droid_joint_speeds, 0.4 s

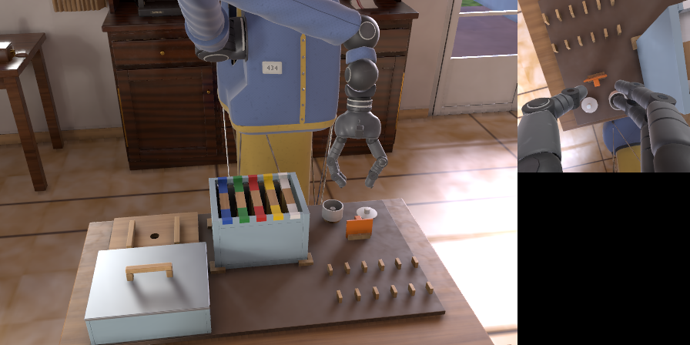R joints 126 10 -113 108 -68 16 -66, 716 82 178, 23 -5 -97, -30 -95 -2, 46, tips 0 -40 177, 15 28 178, -15 29 178. Torso joints 508. Base. Camera 1803 -281 893, -84 9 -53, 11 99 -1

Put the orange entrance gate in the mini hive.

[-0.07, -0.06, 0.00, -0.01, 0.01, -0.08, 0.12, 0.79, 0.000, 0.015, -0.001, 0.000, -0.009, -0.001, 0.000, -0.010, -0.001, 0.000, 0.000, 0.000, 0.000]
